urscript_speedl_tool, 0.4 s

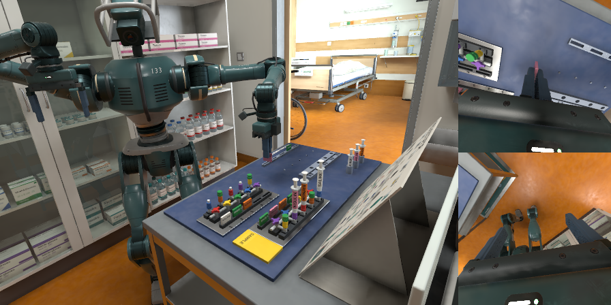R -482 153 754, 0 100 0, -97 0 -23, 110. L 107 360 867, 0 100 0, 61 0 80, 4. Base. Camera 465, -3 37 93, 100 7 0

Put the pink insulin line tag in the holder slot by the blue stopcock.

speedl(in_tool([0.000, 0.000, 0.000, 0.00, 0.00, 0.00]), a=5) # right
rq_move(0) # right
speedl(in_tool([-0.069, -0.155, 0.001, -0.01, 0.01, 1.74]), a=5) # left
rq_move(255) # left
set_base([0.000, 0.000, 0.000])
